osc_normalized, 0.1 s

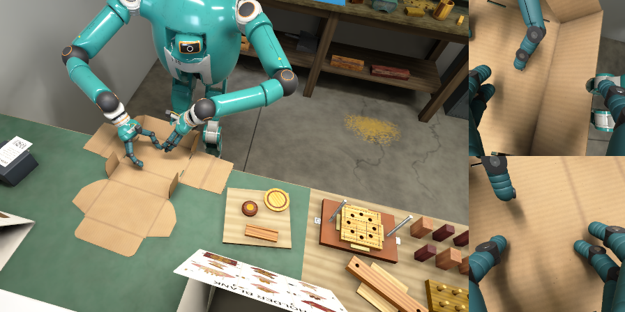R 559 -40 28, 23 57 -79, 94 -35 2, 83, tips 0 -54 146, 12 53 146, -12 39 149. L 474 21 72, -10 -62 -78, -99 -4 16, 118, tips 0 67 146, 12 -68 146, -12 -68 147. Base. Camera 1192 344 962, -60 -6 -80, -18 98 7

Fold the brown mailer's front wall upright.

[0.000, 0.000, 0.000, 0.000, 0.000, 0.000, -0.40, 0.000, 0.000, 0.000, 0.000, 0.000, 0.000, 0.000, 0.032, -0.012, -0.034, 0.004, 0.001, 0.001, -0.008, -0.005, -0.90, 0.000, 0.000, 0.000, 0.000, 0.000, 0.000, 0.000, 0.000, 0.000, 0.000, 0.000, 0.000]
